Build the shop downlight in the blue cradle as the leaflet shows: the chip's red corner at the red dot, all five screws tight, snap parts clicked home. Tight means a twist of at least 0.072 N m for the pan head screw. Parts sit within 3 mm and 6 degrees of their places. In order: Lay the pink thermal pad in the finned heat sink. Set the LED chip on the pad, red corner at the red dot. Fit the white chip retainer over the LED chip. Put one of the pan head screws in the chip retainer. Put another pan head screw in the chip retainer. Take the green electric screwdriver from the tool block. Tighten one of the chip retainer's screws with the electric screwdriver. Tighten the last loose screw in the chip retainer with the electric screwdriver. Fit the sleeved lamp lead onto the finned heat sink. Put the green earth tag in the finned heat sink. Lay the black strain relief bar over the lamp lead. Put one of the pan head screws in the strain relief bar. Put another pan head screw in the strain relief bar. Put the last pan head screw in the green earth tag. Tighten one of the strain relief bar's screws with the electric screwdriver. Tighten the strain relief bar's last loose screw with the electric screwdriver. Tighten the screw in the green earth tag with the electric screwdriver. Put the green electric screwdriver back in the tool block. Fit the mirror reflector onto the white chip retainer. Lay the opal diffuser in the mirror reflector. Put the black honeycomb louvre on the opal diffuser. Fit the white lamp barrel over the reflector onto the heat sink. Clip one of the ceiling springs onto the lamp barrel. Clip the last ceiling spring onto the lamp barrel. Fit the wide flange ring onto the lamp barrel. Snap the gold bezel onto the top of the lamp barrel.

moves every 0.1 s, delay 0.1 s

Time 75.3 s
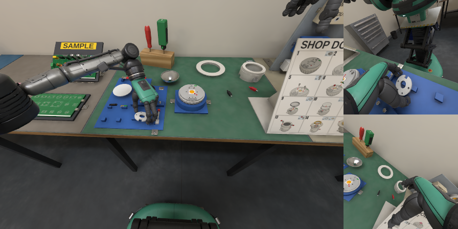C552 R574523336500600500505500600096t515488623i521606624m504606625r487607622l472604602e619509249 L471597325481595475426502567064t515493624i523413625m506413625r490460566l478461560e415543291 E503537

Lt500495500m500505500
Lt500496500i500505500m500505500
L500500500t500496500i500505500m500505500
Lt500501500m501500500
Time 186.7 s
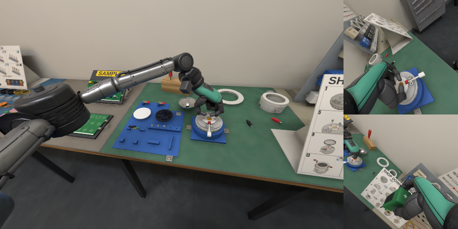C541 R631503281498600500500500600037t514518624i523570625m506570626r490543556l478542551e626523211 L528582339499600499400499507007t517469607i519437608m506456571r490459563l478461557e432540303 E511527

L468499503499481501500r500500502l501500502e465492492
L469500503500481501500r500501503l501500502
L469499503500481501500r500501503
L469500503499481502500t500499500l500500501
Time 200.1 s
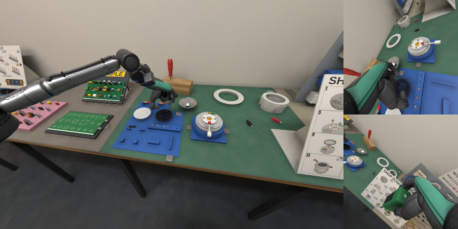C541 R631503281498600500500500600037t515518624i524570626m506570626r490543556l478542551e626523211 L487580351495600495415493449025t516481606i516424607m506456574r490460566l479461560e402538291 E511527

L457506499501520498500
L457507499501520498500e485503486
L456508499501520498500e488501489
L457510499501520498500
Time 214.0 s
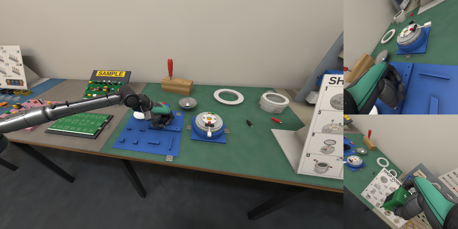C541 R631503281498600500500500600037t515518624i523570625m506570626r490543556l478542551e626523211 L488602346500600500417500445000t517464606i518442608m506457574r490460566l478461560e398543287 E511527

Lt500498500i500505500
Li501505500
L499500499t500500499i500501499l500500499
Lt501498498i501502498m500500497r500500497l500500497
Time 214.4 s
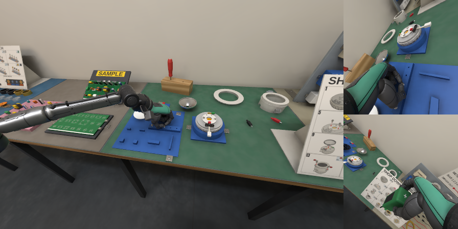C541 R631503281498600500500500600037t515518624i523570625m506570626r490543556l478542551e626523211 L488602346500600500417500445000t517464607i519446609m506457574r490460566l478461560e398543287 E511527

Ll501500497
Lt501496499i501503499m500500497r500500497
Lm500500497r500500497l501499498
Lm500500497r500500497l500500498
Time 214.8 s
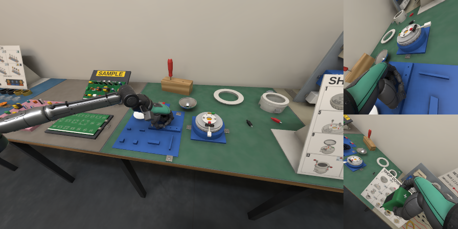C541 R631503281498600500500500600037t515518624i523570625m506570626r490543556l478542551e626523211 L487602346500600500417500445000t517464606i519446608m506457571r490460563l479461557e397543287 E511527

Lm500500497l500500498
L500499500
L500495500m500499498r500499499l500499499
L501490499
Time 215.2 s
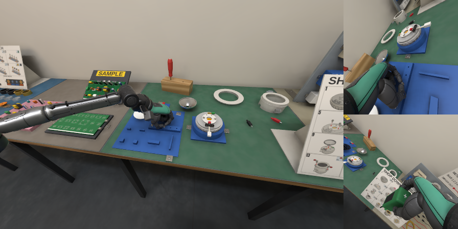C541 R631503281498600500500500600037t515518624i523570625m506570626r490543556l478542551e626523211 L487602346500600500417500445000t518464607i520446608m506456567r490460560l479460554e397543287 E511527

L507481498
L516475496t500496498i500504498r499499499l500500499
L530471493499501500500
L541472490e523489518
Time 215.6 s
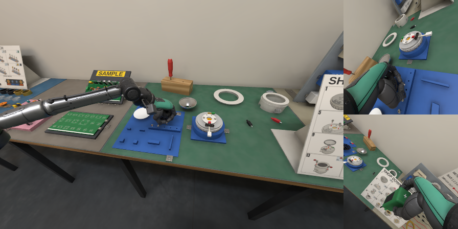C541 R631503281498600500500500600037t515518624i523570625m506570626r490543556l478542551e626523211 L494593345500600500417500445000t517464607i519446608m506456567r490459559l478460554e401541289 E511527

L548474488499500499500e530488521
L550477488499500499500e533489520
L552482487499500499500e538493520
L553487487499500499500e540494518
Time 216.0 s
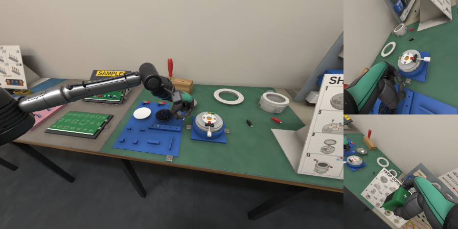C541 R631503281498600500500500600037t515518624i523570625m506570626r490543556l478542551e626523211 L514584340501600498416500445000t517464607i519446608m506456567r490459559l478460553e414537297 E511527

L553494486499500499500e541497516
L549498488499500498500e540498513
L537505490
L523510494
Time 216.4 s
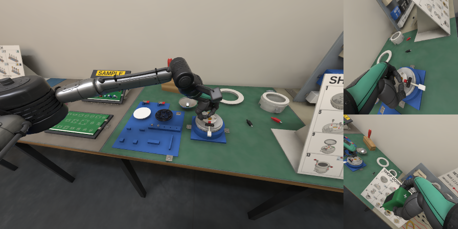C541 R631502280498600500500500600037t515518624i523570625m506570626r490543556l478542551e626523211 L532582335502600496416500445000t517464607i519446608m506456567r490459559l478460553e426535302 E511527

L510508497
L503503499
hold
hold
hold
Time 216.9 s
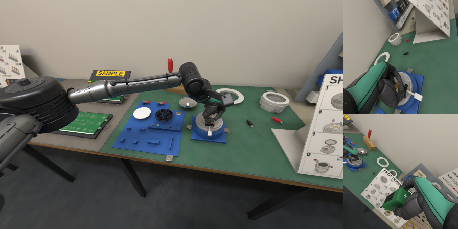C541 R631502280498600500500500600037t515518624i523570625m506570626r490543556l478542551e626523211 L536585334503600496416500445000t517464607i519446608m506456567r490459559l478460553e431537303 E511527

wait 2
L498502500502500498500
L497505499503500496500
L497507499503500496500
L499506499
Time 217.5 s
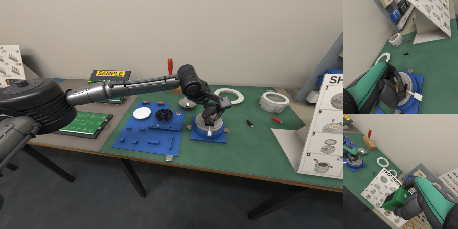C541 R631502280498600500500500600037t515518624i523570625m506570626r490543556l478542551e626523211 L536586334506600499417505445000t517464607i519446608m506456567r490459559l478460553e429538303 E511527

L500505500
L501505499
hold
hold
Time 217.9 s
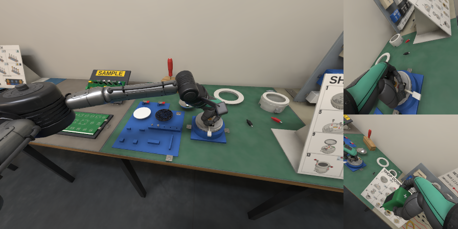C541 R631502280498600500500500600037t515518624i523570625m506570626r490543556l478542551e626523211 L536588334507600500417506445000t517464607i519446608m506456567r490459559l478460553e429539302 E511527

L499501499
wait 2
Lt500498499i500502499
Lt500500501i500501500
Lt500501500i500499500
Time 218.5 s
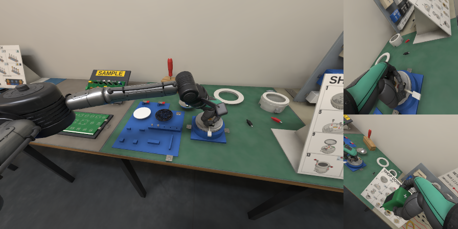C541 R631502280498600500500500600037t515518624i523570625m506570626r490543556l478542551e626523211 L536588334507600500417506445000t517464607i519445608m506456567r490459559l478460553e428539302 E511527

L500500500t500502500i500498500
Lt500503500i500497500
Lt500504500i500497500
Lt500504500i499494500m500500502r500500502l500500502
Lt500502500m500501505r500502503l500500503
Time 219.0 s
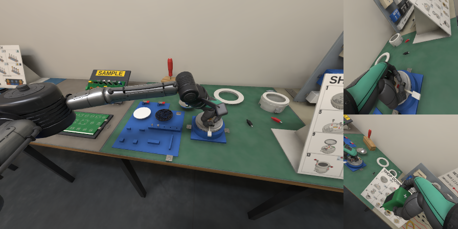C541 R631502280498600500500500600037t515518624i523570625m506570626r490543556l478542551e626523211 L536588334507600500417506445003t517467607i519442608m506456567r490459559l478460553e429539302 E511527

Lm500500505r501502504l500500503
Lm500500505
Li500500499m500500502r500500502l500500502
Lm500500502r500499503l501501503
hold
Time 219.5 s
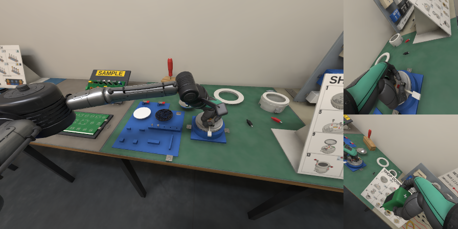C541 R631502280498600500500500600037t515518624i523570625m506570626r490543556l478542551e626523211 L536588334507600500417506445006t517468607i518438608m506456573r490461563l478460557e429539302 E511527

hold
L496489500t501501500i500499500
L490480501
L476480505500500501500
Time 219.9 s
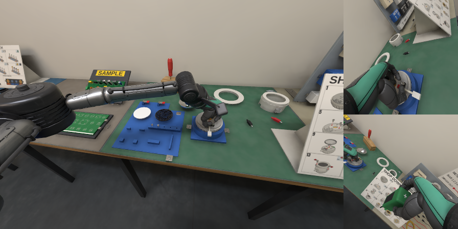C541 R631502280498600500500500600037t515518624i523570625m506570626r490543556l478542551e626523211 L535587334507600500417506445006t517469607i518437608m506456574r490460566l479461559e428539302 E511527

L460488509e471492491
L450495511500500502500
L448499512500500502500
L448503512499500502500
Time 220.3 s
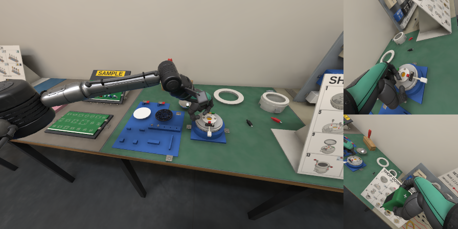C541 R631502281498600500500500600037t515518624i523570625m506570626r490543556l478542551e626523211 L522582338506600500417505445007t518469607i518437608m506456574r490460566l479461559e417536299 E511527

L448504512499500502500
L448506512500500503500e470500481
L449508512500500503500e472499480
L453512511
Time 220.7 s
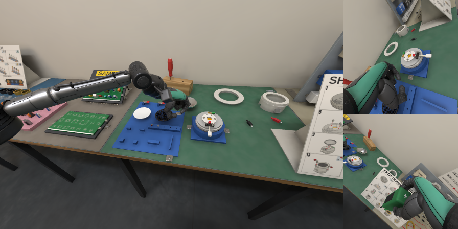C541 R631503281498600500500500600037t515518624i523570625m506570626r490543556l478542551e626523211 L498584343502600500416502445007t518469607i518437608m506456574r490460566l479461559e400537289 E511527

L458517510499500502500
L468523508
L478526506500500501500
L489526502
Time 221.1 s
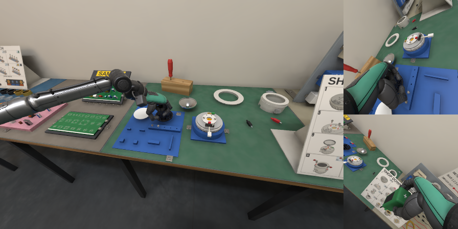C541 R631503281498600500500500600037t515518624i523570625m506570626r490543556l478542551e626523211 L484590347500600499416500445007t518469607i518437608m506456574r490460566l479461559e395540285 E511527

L495522500
L499513500
hold
hold
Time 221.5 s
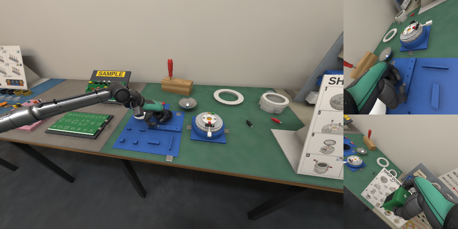C541 R631503281498600500500500600037t515518624i523570625m506570626r490543556l478542551e626523211 L481600347500600500416500445007t518469607i518437608m506456574r490460566l479461559e394543283 E511527

hold
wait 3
L500504499500499500500
L499508499
L499508499
